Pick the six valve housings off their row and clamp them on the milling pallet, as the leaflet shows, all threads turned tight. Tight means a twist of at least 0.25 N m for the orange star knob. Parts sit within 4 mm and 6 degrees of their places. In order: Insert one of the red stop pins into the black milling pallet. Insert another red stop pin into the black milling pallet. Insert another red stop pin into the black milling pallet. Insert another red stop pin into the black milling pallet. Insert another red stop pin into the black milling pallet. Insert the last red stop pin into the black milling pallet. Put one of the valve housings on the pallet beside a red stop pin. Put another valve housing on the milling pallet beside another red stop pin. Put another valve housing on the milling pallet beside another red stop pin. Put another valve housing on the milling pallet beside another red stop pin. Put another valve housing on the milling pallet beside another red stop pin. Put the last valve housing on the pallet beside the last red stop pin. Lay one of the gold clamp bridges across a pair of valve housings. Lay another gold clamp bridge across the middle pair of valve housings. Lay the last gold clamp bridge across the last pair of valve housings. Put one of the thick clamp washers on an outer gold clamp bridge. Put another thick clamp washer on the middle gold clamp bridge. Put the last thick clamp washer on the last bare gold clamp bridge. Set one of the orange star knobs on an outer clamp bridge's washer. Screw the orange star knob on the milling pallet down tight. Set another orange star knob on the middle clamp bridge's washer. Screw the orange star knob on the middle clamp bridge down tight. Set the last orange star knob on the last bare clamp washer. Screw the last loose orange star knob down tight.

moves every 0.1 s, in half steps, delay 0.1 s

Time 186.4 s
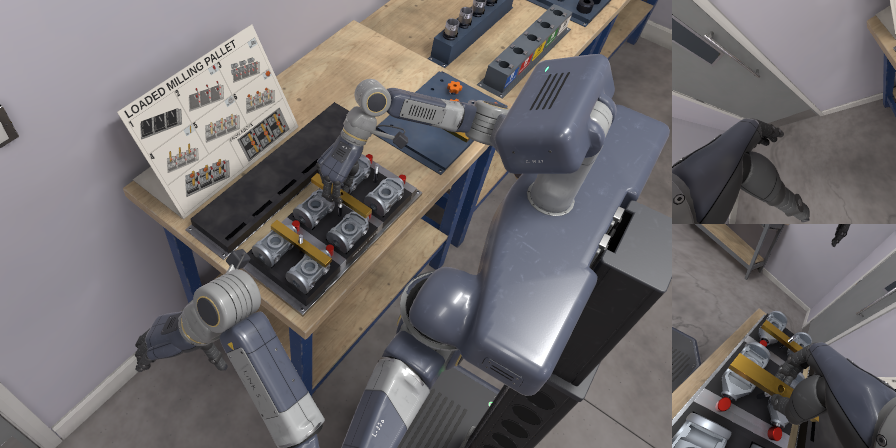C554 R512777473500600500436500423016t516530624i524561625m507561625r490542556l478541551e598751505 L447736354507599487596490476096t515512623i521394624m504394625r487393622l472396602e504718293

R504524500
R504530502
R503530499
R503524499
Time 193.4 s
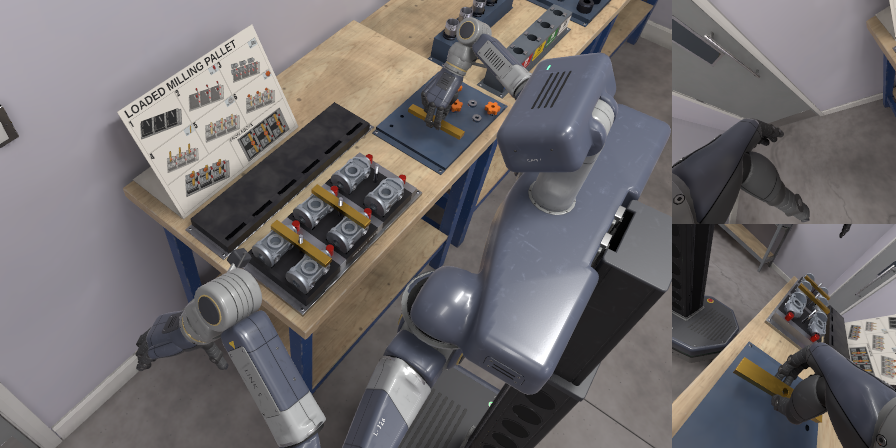C554 R576787542499600501436500424016t515530624i524560626m506561625r490541558l479540552e633744503 L447736354507599487596490476096t515512623i521394624m504394625r487393622l472396602e504718293

R433462423e494516493
R434466421501500503500r499501499l500501499e487516494
R434468421e484514497
R434470421501500503500e478512501
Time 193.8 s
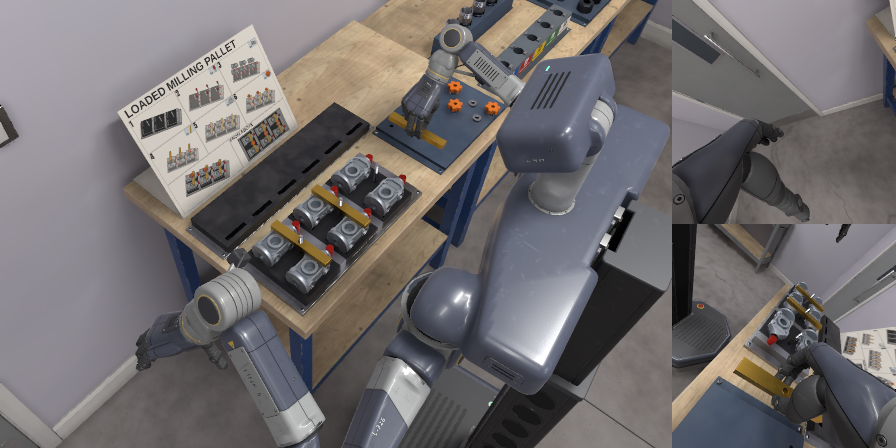C554 R561779526499600502436501424016t515530624i524560626m506561625r490542556l478541551e632748501 L447736354507599487596490476096t515512623i521394624m504394625r487393622l472396602e503718294

R432474420501500503500e472510505
R432478420e468508508
R437482425500500504500e466506509
R445486435e466506507
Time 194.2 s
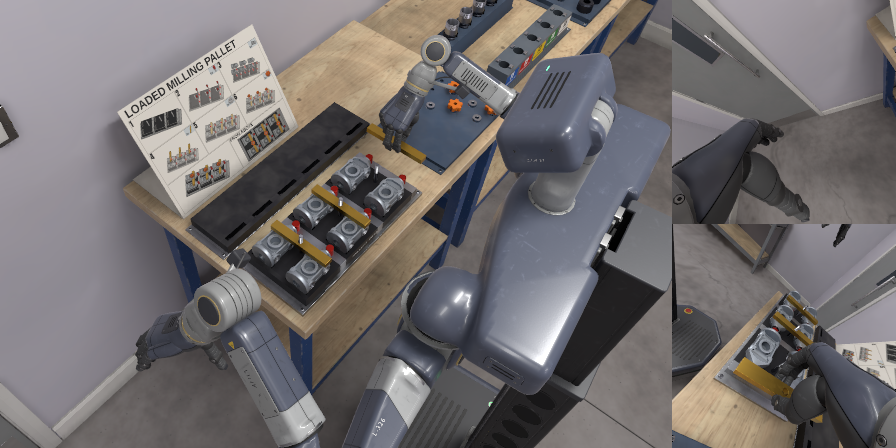C554 R546774509498600503435501424016t515530624i524560626m506561625r490542556l478541551e626750502 L447736354507599487596490476096t515512623i521394624m504394625r487393622l472396602e504718293

R463502455e476508500
R481516474
R494514489
hold
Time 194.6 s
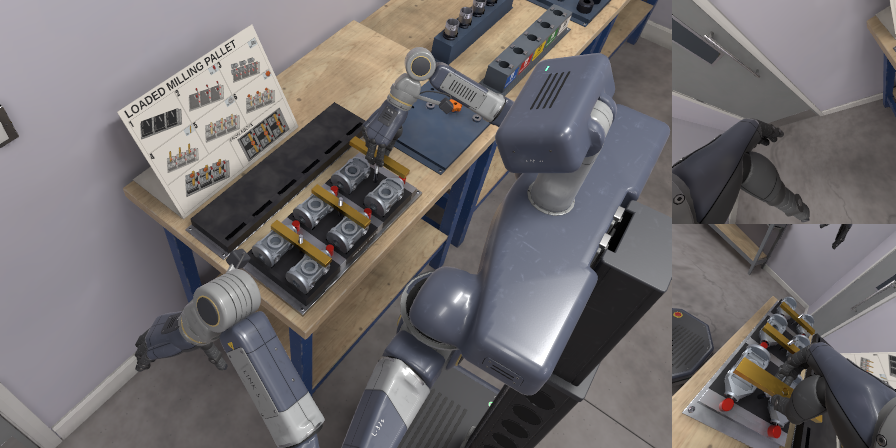C554 R536774498496600503436500424016t515530624i524560626m506561625r490542556l478541551e621752503 L447736354507599487596490476096t515512623i521394624m504394625r487393622l472396602e504718293

hold
hold
hold
hold
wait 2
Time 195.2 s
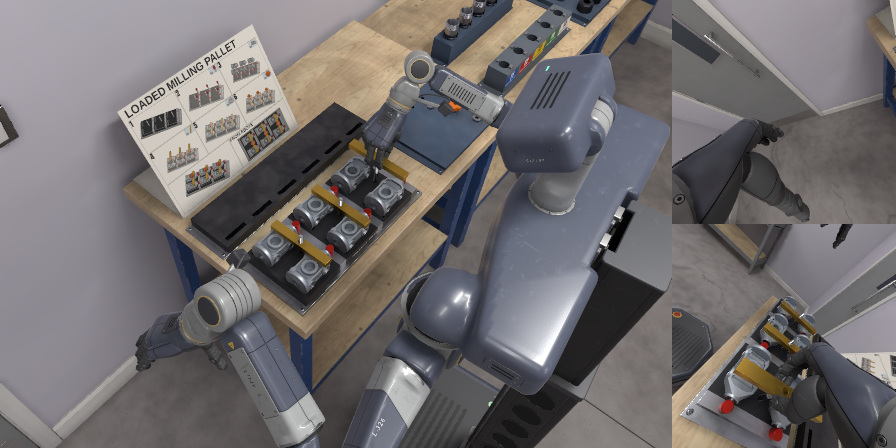C554 R536775498496600503435500424016t515530624i524560626m506561625r490542556l478541551e621753502 L447736354507599487596490476096t515512623i521394624m504394625r487393622l472396602e504718293

hold
R503506499502502501500
R501514498502504501500
R502518496500504500500
R503520499
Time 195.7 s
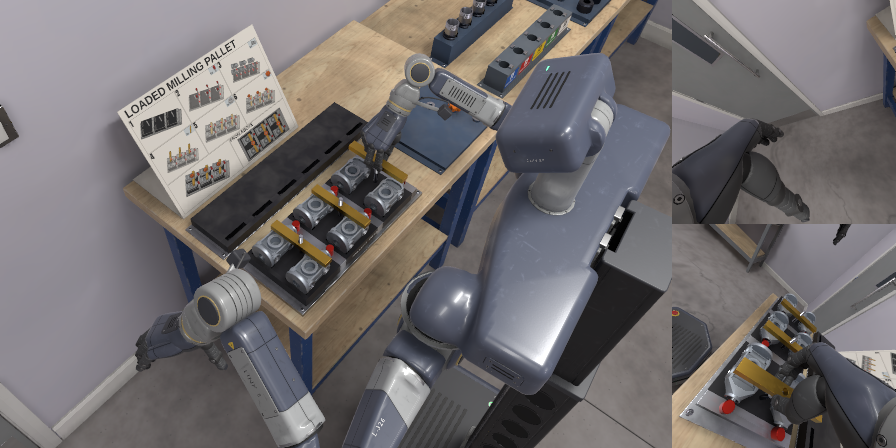C554 R536778498496600504434500425016t515530624i524560626m506561625r490542556l478541551e622754501 L447736354507599487596490476096t515512623i521394624m504394625r487393622l472396602e504718293

R503526499
R503530499
R503528499
R503524499t505530488i497483493r500501500
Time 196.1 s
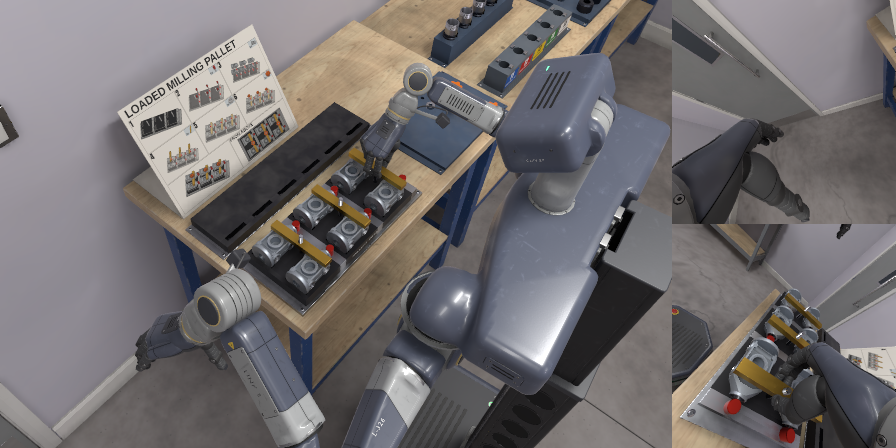C554 R536784498496600503434500425016t515530624i524560626m506561625r490542556l478541551e622757499 L447736354507599487596490476096t515512623i521394624m504394625r487393622l472396602e504718293

R503512499
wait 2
R503502499t504523492i498488495m500490495
Rt501508498i499496499m500496499
Rt500499500i500501500m500501500
R503498499t500498500i500502500m499502500
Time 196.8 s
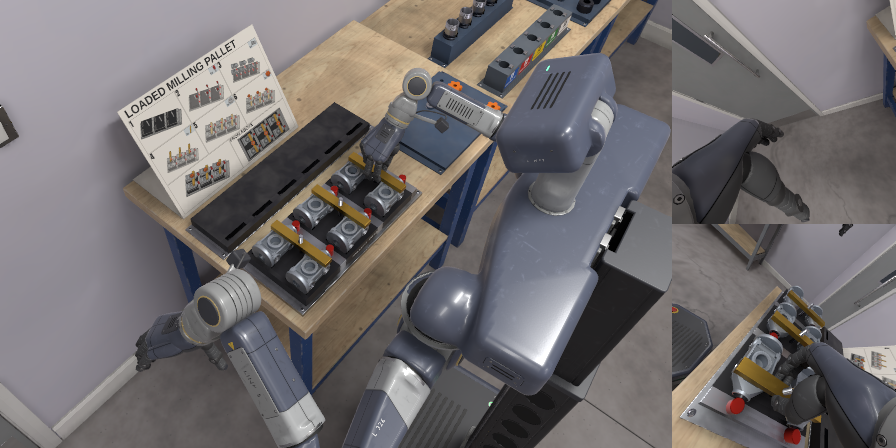C554 R536787498496600504434500425018t515528624i524561626m507561626r490543556l478541551e623759497 L447736354507599487596490476096t515512623i521394624m504394625r487393622l472396602e504718293

R502486501t500497500i500503500m500503500
R502470501t500497500i500504500m500504500e498482514
R503462499t500490500i500513500m500512500r500498503l500500503e498478519
R503464499t500492500m500511500r500498506l500499503
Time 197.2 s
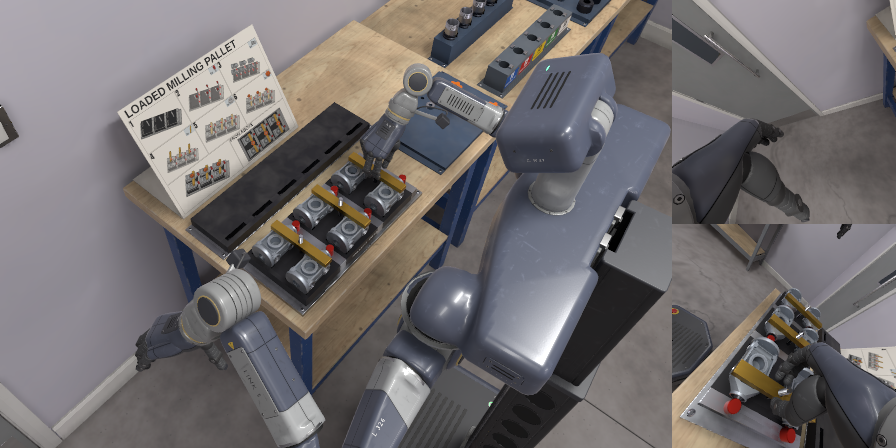C554 R536783498496600504434500425026t515525624i524565626m506566626r490543556l478541551e622757499 L447736354507599487596490476096t515512623i521394624m504394625r487393622l472396602e504718293

R501476498r500500505l501498506
Rr500500503l500499504
Rr500500502l500500503
Rr500500502l500500502
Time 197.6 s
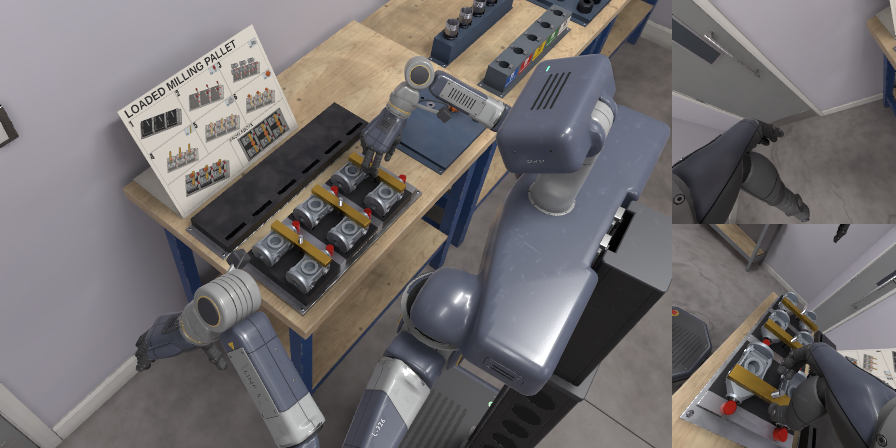C554 R536779498496600504434500425043t514517624i524576626m506575626r490541562l478540557e622755501 L447736354507599487596490476096t515512623i521394624m504394625r487393622l472396602e504718294

Rr500500502
Rt501497501i499505501m500496498
Rt500488502i496514502m499482487r500499501l501500501
Rt500478501i493523500m499470468r500499501
Rt500476498i493523497m500476459r500499501
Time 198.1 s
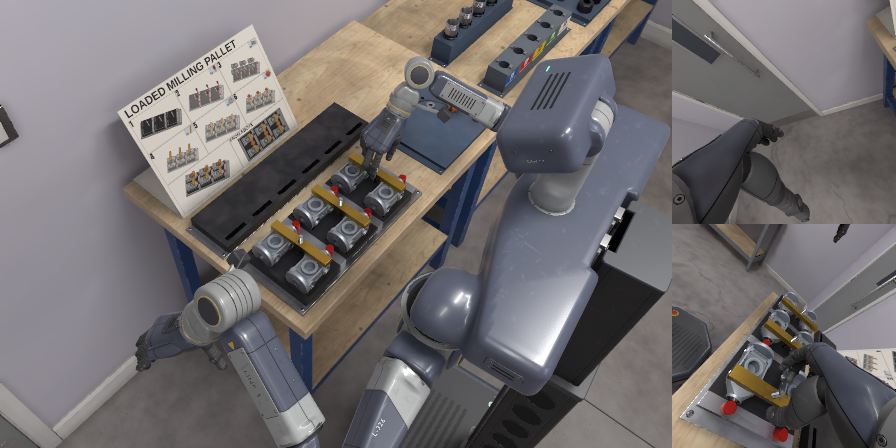C554 R536779498496600504434500425050t515509626i522587628m506562616r490541564l478539559e622755501 L447736354507599487596490476096t515512623i521394624m504394625r487393622l472396602e504718294

Rt501483497i495514496m501488469r500500501
Rm501498483r500500501
Rt500497499m500500492
hold
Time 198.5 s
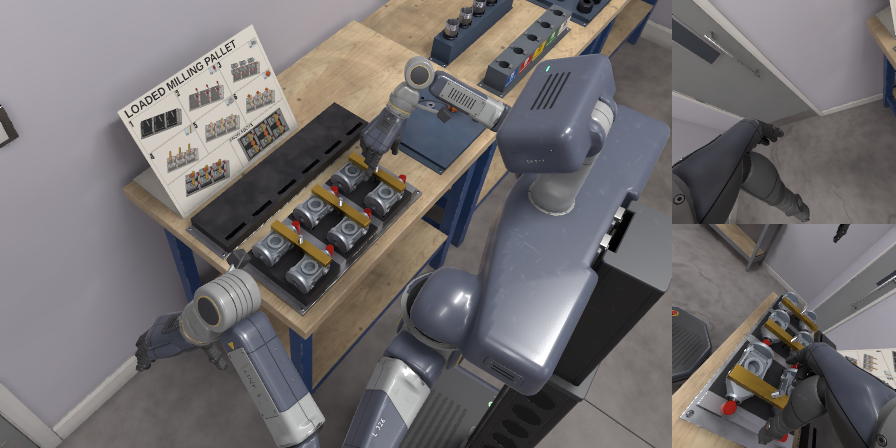C554 R536779498496600504434500425069t515488623i516602625m506544577r490540566l479540559e622755501 L447736354507599487596490476096t515512623i521394624m504394625r487393622l472396602e504718294

R504500502t500503501i500496500
R509498510500508500500t500512501i500489500
R515496522500516500500t500515501
R520496535500524500500t500512498i500494497
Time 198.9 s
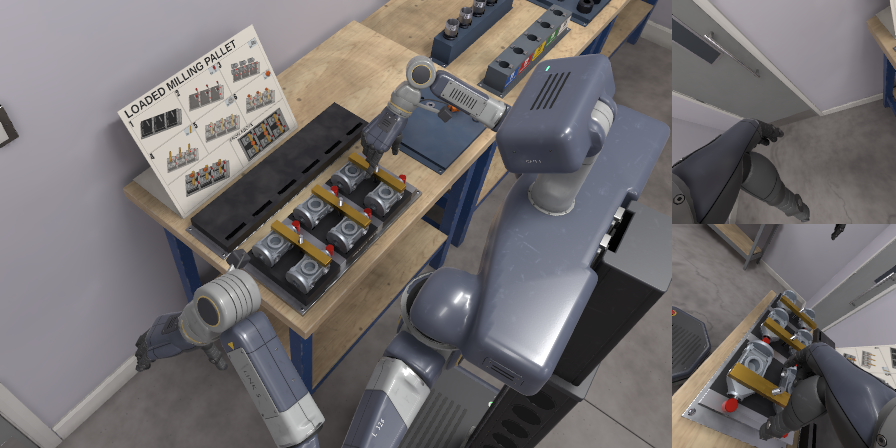C554 R537779499496600504431500428057t515496625i515592627m506544575r490540566l479540559e623755501 L447736354507599487596490476096t515512623i521394624m504394625r487393622l472396602e504718294

R527498544500530500500t500509493i500492487
R529498549498536499500t500511487i500488483
R530498552498536499500t500510485
R530502552500536500500t500504491e528500486
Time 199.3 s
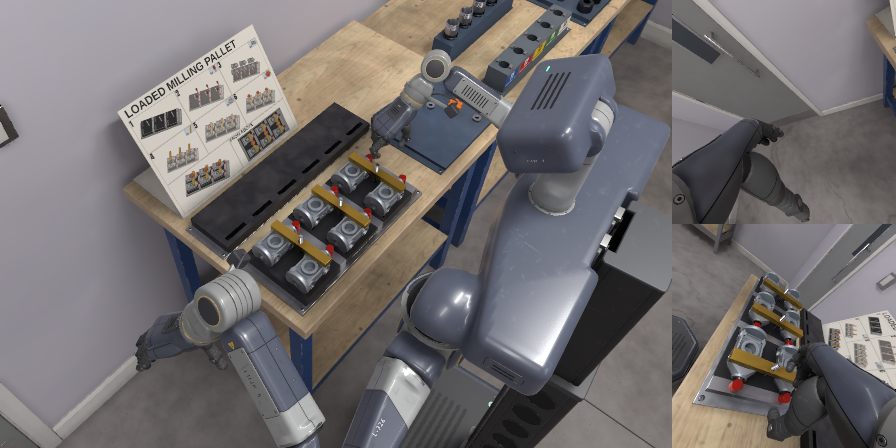C554 R542778509498600503416500446034t516512615i516579611m506544575r490540566l479540559e628756498 L447736354507599487596490476096t515512623i521394624m504394625r487393622l472396602e504718294

R530504552500538500500t499501497i500501500e528500486
R530504552500538500500t500507499i501494499m500500498r500500499l500500499
R530506552500536500500t500503499i500498499m500500499r501500500l500499500
R529506549500536500500t501508498i501493497m500500497r500500498l500500499
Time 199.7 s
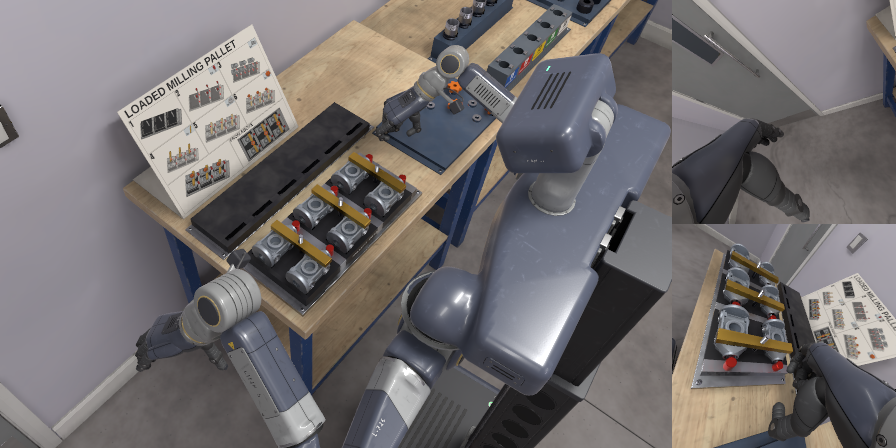C554 R549779521499600503404500472026t515518608i516575608m506544574r490540565l479540559e634757494 L447736354507599487596490476096t515512623i521394624m504394625r487393622l472396602e504718294

R528506551500536500500t501498499i500503500m500500501r500500501l500500501
R530506552500536500500
R530508552500538500500e513500490
R530510552500538500500
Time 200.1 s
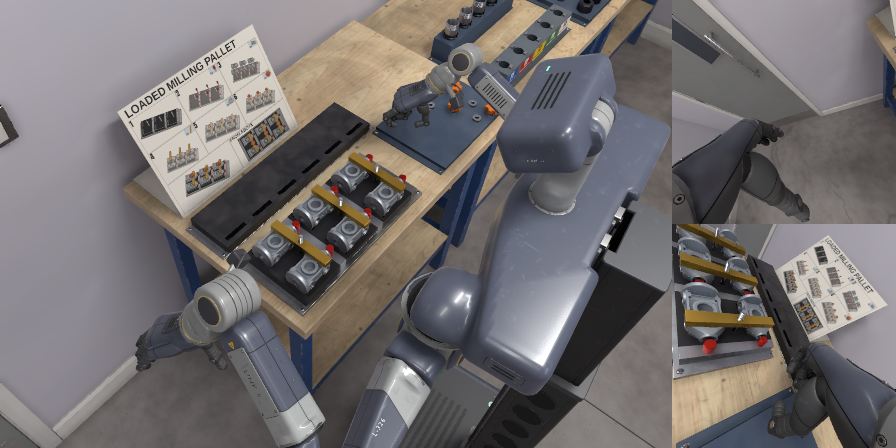C554 R555781533500600503400500500027t516518607i516576608m506544574r490540566l478539559e637759491 L447736354507599487596490476096t515512623i521394624m504394625r487393622l472396602e504718294

R530512552500536500500
R531512550500536500500
R531512550500536500500
R530514552500536500500
